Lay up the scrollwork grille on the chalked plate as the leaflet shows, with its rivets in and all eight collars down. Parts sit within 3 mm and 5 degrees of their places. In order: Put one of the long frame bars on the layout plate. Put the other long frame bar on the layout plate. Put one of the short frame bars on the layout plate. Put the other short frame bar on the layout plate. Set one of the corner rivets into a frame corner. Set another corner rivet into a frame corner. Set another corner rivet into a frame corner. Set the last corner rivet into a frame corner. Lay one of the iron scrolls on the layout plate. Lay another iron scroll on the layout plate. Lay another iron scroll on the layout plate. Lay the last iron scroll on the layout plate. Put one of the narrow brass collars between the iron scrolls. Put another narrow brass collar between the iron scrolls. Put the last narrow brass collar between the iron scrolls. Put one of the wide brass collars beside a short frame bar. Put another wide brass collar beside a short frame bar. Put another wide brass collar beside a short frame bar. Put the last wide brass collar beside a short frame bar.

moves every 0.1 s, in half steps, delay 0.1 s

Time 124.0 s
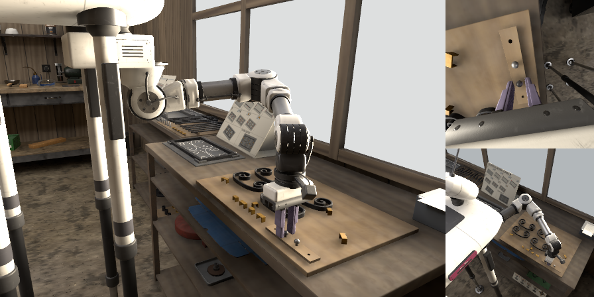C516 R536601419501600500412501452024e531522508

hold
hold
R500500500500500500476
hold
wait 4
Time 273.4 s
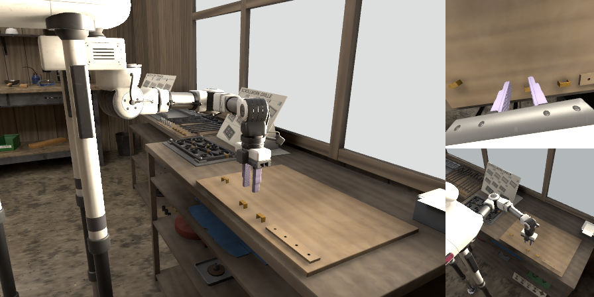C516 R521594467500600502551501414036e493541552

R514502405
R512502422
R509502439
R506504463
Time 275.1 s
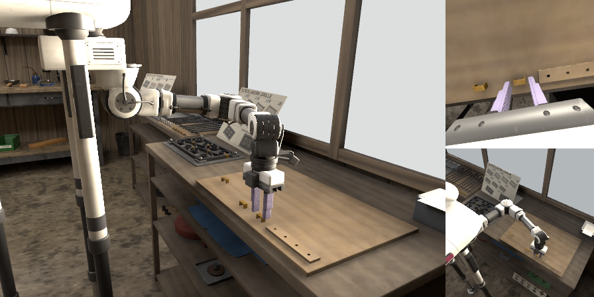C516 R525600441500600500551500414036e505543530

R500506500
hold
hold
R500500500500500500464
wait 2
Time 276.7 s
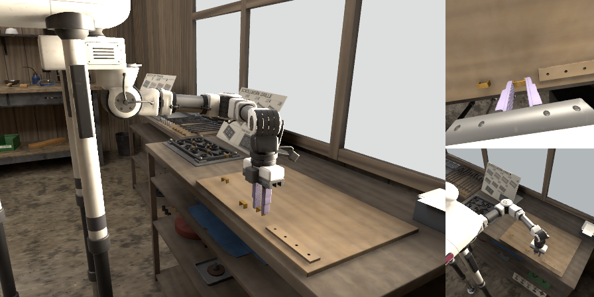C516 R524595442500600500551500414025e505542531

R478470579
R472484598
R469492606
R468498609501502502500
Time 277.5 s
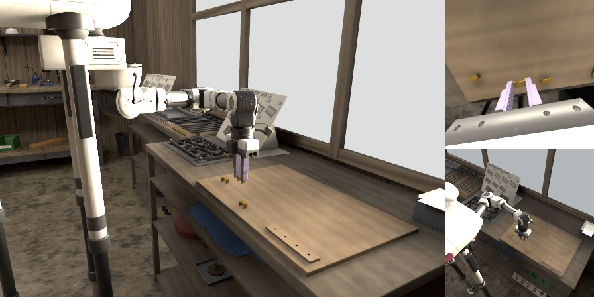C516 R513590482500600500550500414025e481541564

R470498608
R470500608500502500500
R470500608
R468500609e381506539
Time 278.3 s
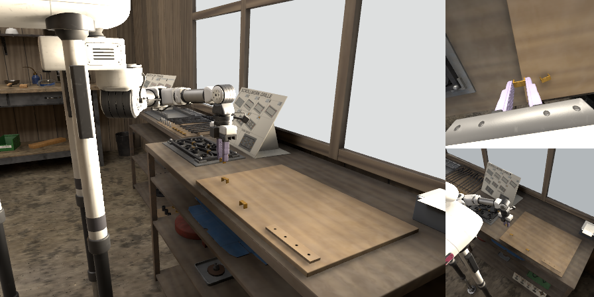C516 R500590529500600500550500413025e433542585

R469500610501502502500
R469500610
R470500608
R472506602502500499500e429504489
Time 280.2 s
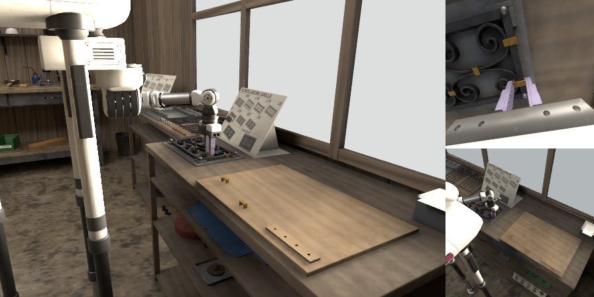C516 R488598571499600500549501413025e398546582

R500508500
R500508500
R500510500
R500510500
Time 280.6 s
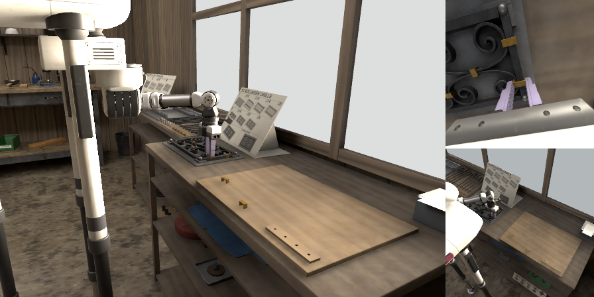C516 R488600571498600499549500413025e398546582

R500508500
R500506500
hold
hold
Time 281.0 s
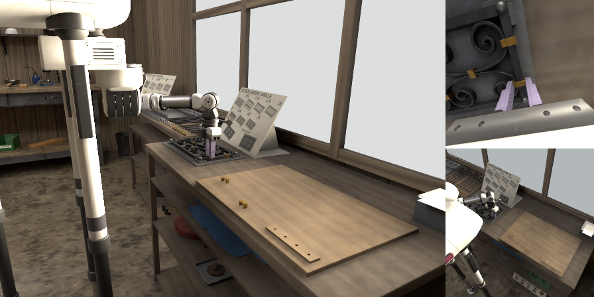C516 R488602571498600499549500413025e398547582

hold
R500500500500500500510
R500500500500500500507
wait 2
R500498500
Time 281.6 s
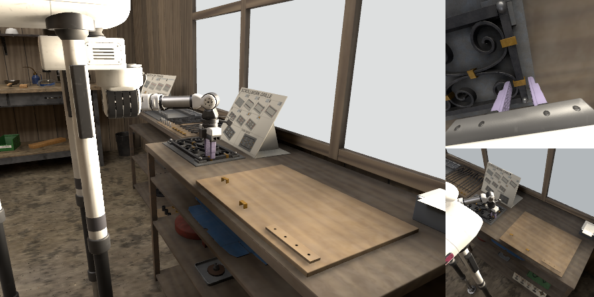C516 R488602571498600499549500413035e398547582

R500496500
R500496500
hold
R500498500
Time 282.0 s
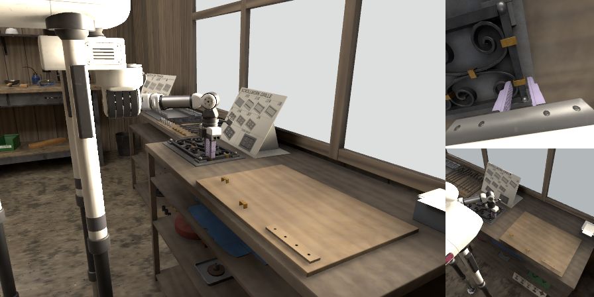C516 R488601571498600499549500413032e398547582

hold
hold
R500490500500500500504
R501480497
R504472482
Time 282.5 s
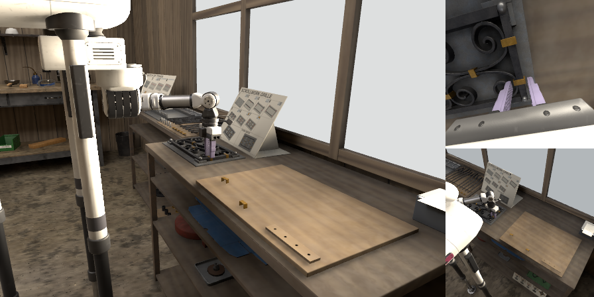C516 R488600571498600499549500413032e398547582

R509468461500498500500
R515474434500494500500
R521484410500490500500e548506509
R524494398500486500500e559510510
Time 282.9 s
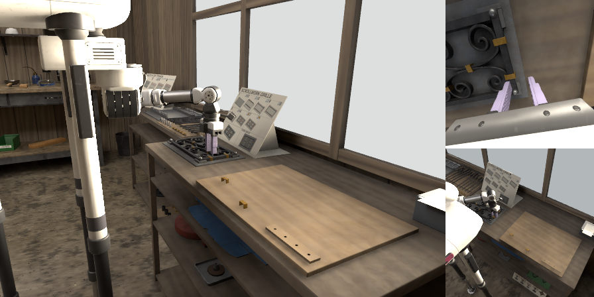C516 R490594563499600500551500414036e402544583

R525500395500486500500e570508509
R523500396500486500500
R523500396500486500500
R523500396500486500500
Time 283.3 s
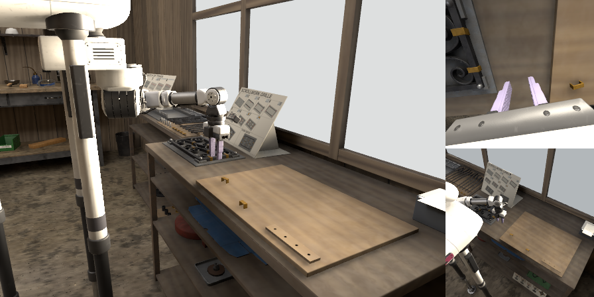C516 R495594542499600500559501419036e416545585

R523502396500486500500
R520502404500488500500e596508489
R519502414500490500500e592510482
R515502429
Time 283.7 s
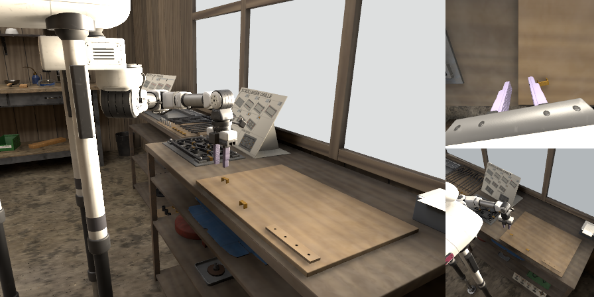C516 R500594520499600501566501425036e437546584

R512504444499496498500
R508506467
R505506484
R503506496
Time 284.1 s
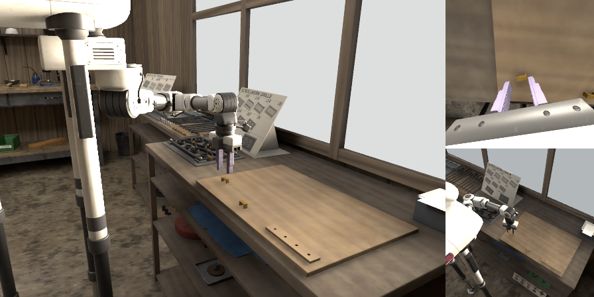C516 R502595508500600501569501428036e449547581

hold
R500502500
hold
hold
hold
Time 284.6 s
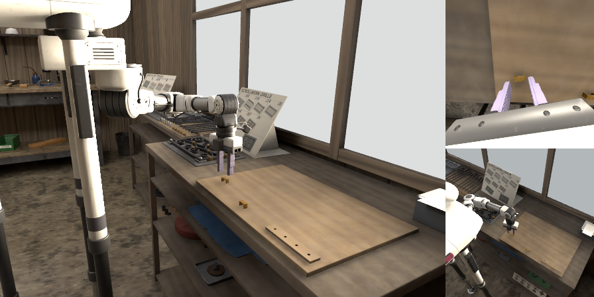C516 R503596508500600501569500428036e450547581

R500512500
R500522500
R500522500
R501512502
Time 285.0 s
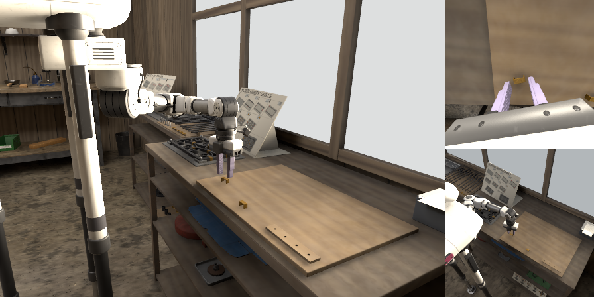C516 R503598508500600501569501427036e449548581

R500510500
R500510500
R500508500
R500506500
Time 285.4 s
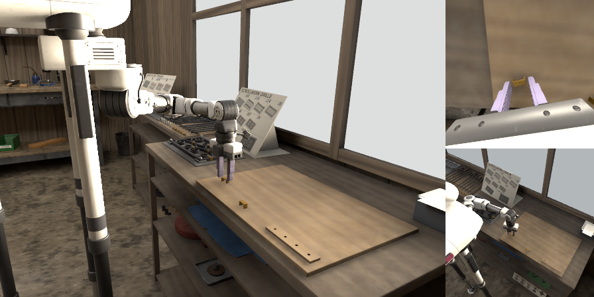C516 R503601508500600501569500427036e449550581

hold
hold
hold
R500500500500500500464
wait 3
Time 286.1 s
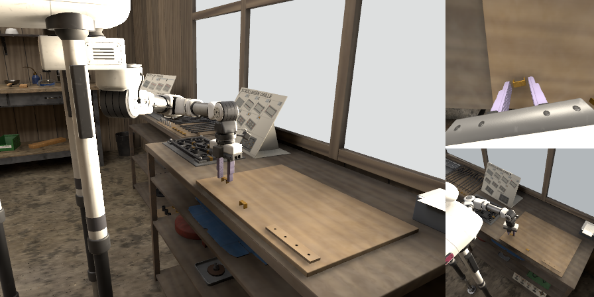C516 R503601508500600501569500428036e449550581

hold
hold
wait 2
R500490500
R500476500
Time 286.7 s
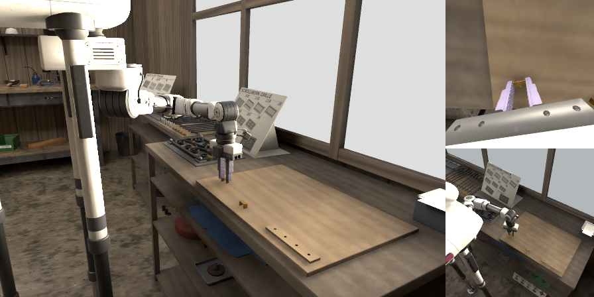C516 R503601508500600501569500428025e449550581

R496460506
R493452517
R482456548500502500500
R471470575500504500500e408456527
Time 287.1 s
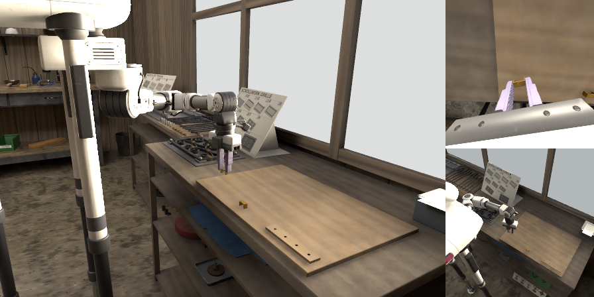C516 R502593510501600501569500427025e448546581

R464484595500504500500e382460525
R458494602500506500500
R457498605500506500500
R457500605500506500500
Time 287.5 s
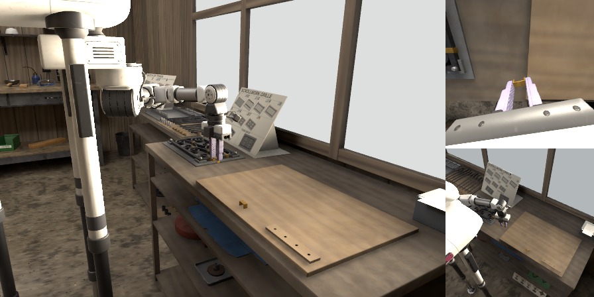C516 R494590530501600500566500425025e425540586

R459500604501506502500
R459500604501506502500
R460500606500506500500e410506479
R458500607502506499500
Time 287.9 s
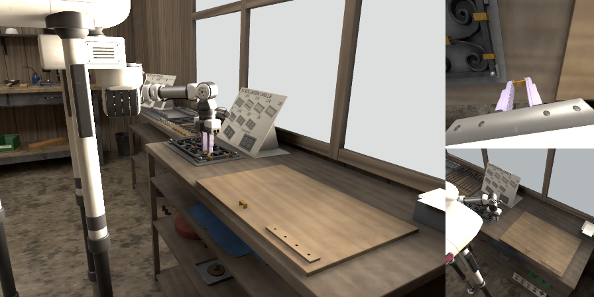C516 R485589552500600500563500422025e402539584

R457500605502506499500
R457498605502506499500
R457498605500506500500
R457500605501506502500
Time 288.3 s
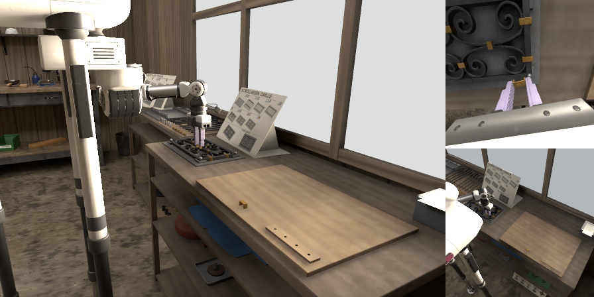C516 R476589575500600500559500419025e386539578

R460500606501506502500e473500487
R458500607503506501500
R457500605502506499500
R457500605502506499500
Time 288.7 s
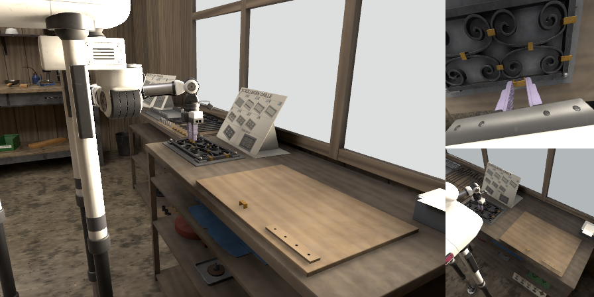C516 R467589597500600500556500417025e379539575

R457500605
R458500607501504502500
R458500607501506502500
R459500604503506501500
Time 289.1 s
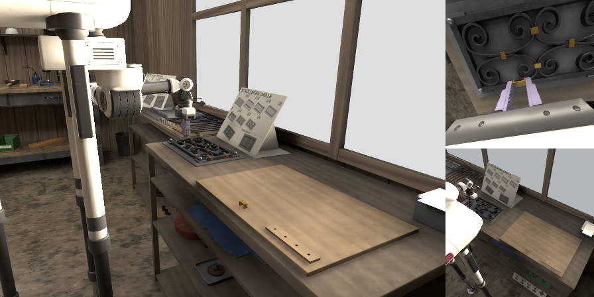C516 R458589619499600499553499415025e378537575

R461506599503506501500
R465514590503506501500
R472526568
R483536545500502500500
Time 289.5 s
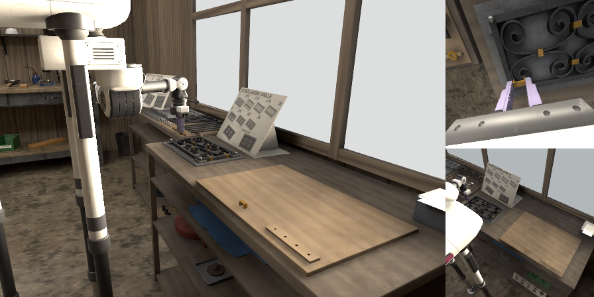C516 R450591639499600499549500413025e383536577

R494532523
R500522509
R500512500
R499506498e500510500
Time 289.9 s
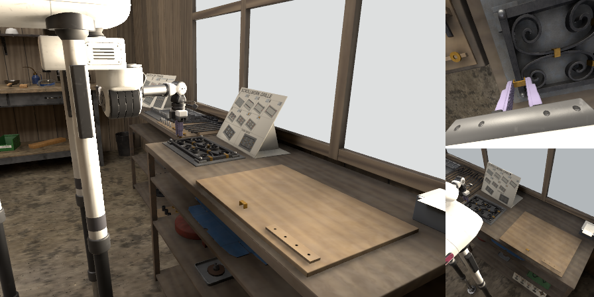C516 R448597643499600499548499413025e385539578

hold
hold
hold
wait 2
R501504502501500502500
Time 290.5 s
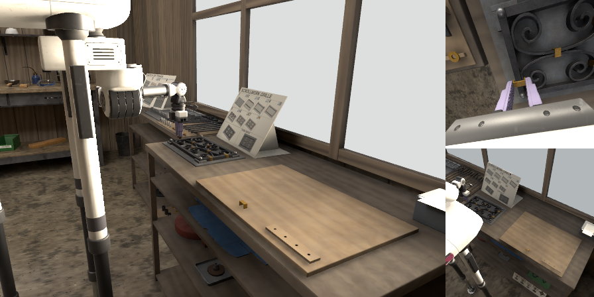C516 R448597643499600499548500413025e385540578

R501506502500500504500
R502508499
R500510500
R500510500
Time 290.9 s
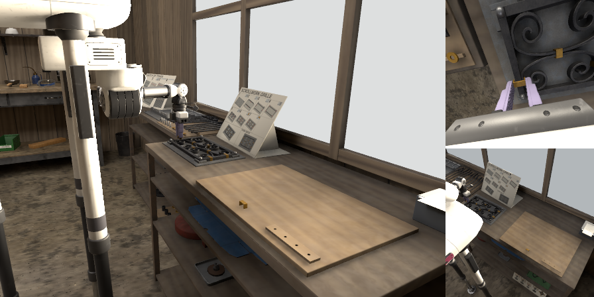C516 R448599643497600499548500413025e386540578

R500510500
R500510500
R500510500
R500508500
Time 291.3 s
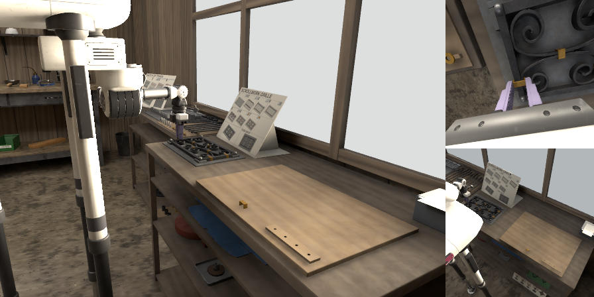C516 R448601643497600499548500413025e386541578

hold
R500502500
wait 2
R500500500500500500510
R500500500500500500507
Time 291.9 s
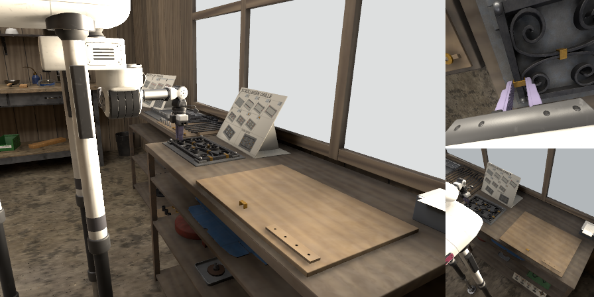C516 R448602643497600499549500413025e386542578

hold
hold
R500498500
R500496500
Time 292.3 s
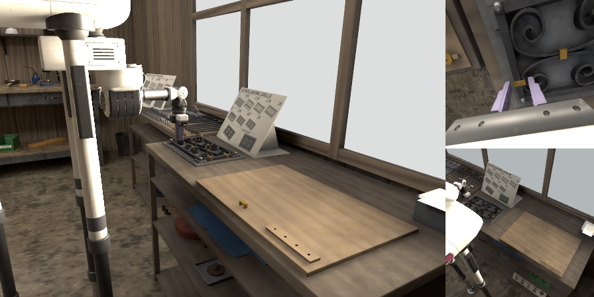C516 R448602643497600499549500413032e386542578

R500494500
hold
hold
hold
R500490500500500500504
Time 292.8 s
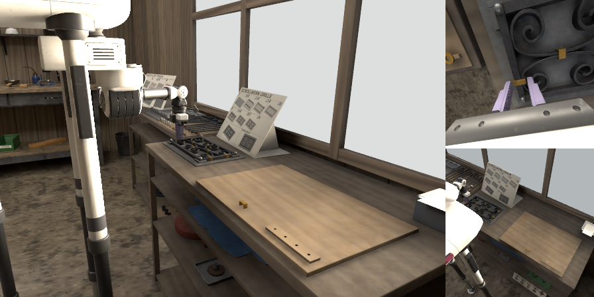C516 R448601643497600499548500413032e386541578

R501480497
R509470482
R516468460
R524474434
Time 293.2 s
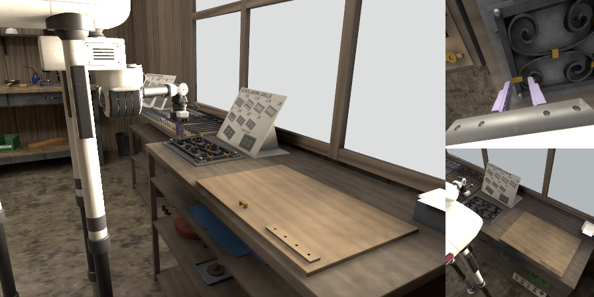C516 R450596641497600499548501413036e385539578

R531486412
R538494399499500498500
R538498395e477514487
R538500395
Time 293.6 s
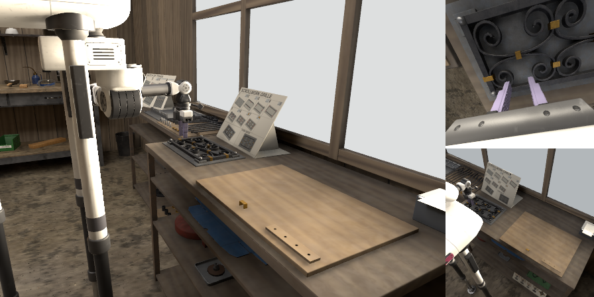C516 R456593622498600500548501413036e380538575

R539500397
R539500397
R538500395
R538500395
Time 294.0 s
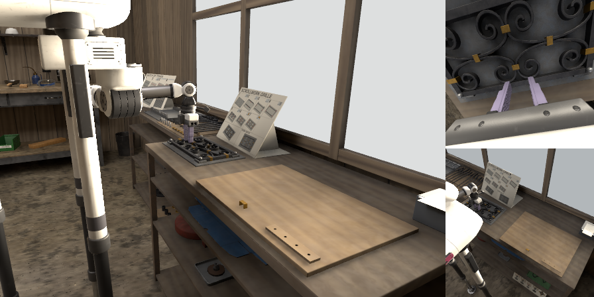C516 R464593601498600500549501413036e378540574

R536502396
R537502398499502498500e523514510
R537500398
R537498398
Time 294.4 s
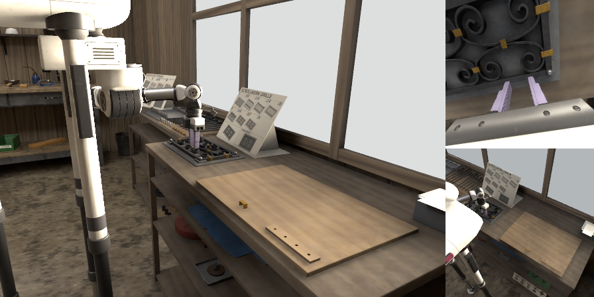C516 R472594579499600501548501412036e381541576

R536500396
R538500395
R537500398497500499500e567512522
R537500398
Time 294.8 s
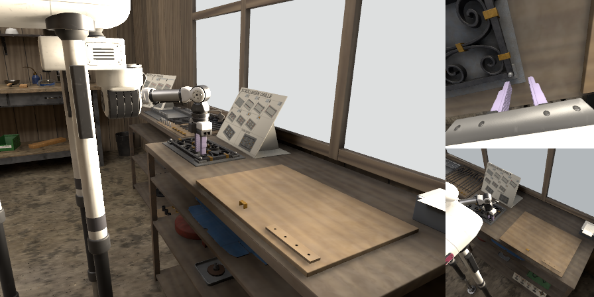C516 R480593557499600501548501412036e391542580

R537500398
R537500398
R537500398
R537500398
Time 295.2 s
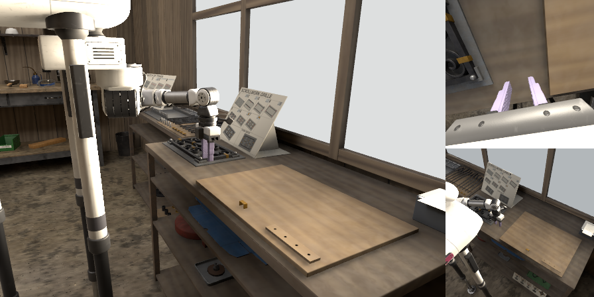C516 R488593536499600500548501412036e409543585

R537500398e624508497
R535500399e628510486
R535500399e629506476
R537500398e629504467
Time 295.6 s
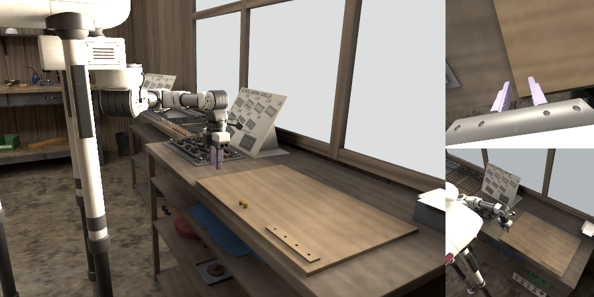C516 R495593514499600501548501412036e435544585

R537500398e629504454
R537500398500502500500
R537500398
R537502398
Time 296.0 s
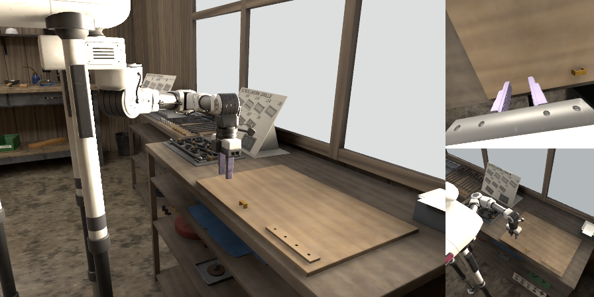C516 R503593492500600501547501412036e463544576

R536502400
R535500406
R532500414
R526502428e556506438
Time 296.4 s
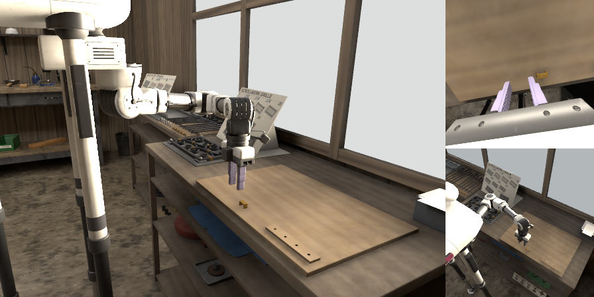C516 R511594472500600501547501412036e485544560

R519504445
R512506467
R506508486
R503506496
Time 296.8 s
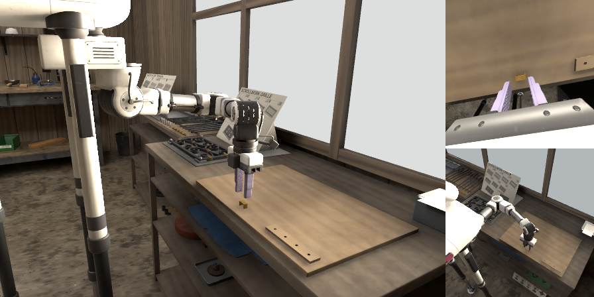C516 R515595461500600501547501412036e494544550

R500504500
R500502500502500499500
hold
hold
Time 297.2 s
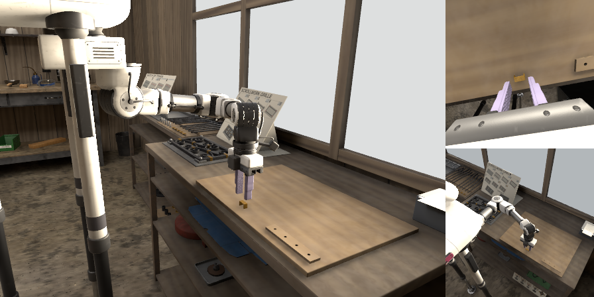C516 R515595461500600501547501412036e494545549

hold
R500512500
R500524500
R500522500
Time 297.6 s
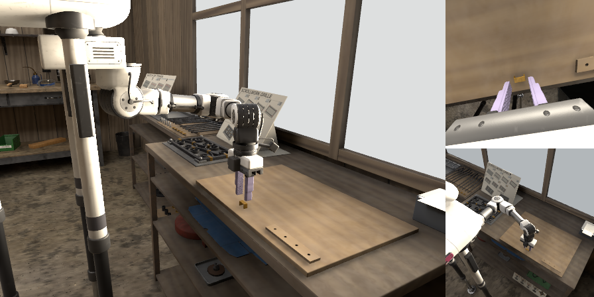C516 R515597461500600501547501412036e494545549

R500514500
R500512500
R500512500
R500508500
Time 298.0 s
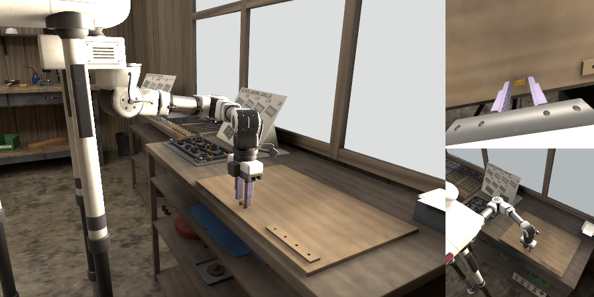C516 R515600461500600501547501412036e494547549

R500504500
R500502500
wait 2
R500500500500500500464
hold
